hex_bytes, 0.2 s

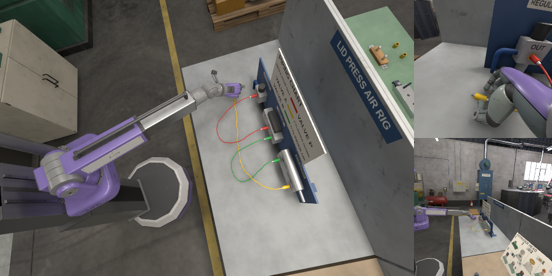R 0 972 606, 4 87 50, 100 0 -8, 10, tips 17 27 104, 18 68 105, 6 36 86, -9 32 78, -18 32 70. Base. Camera 980, -15 94 30, 99 16 0

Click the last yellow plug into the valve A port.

7DC7FB858800800800E6680080D8007FE7ED80B800800800800800800800800800800800800
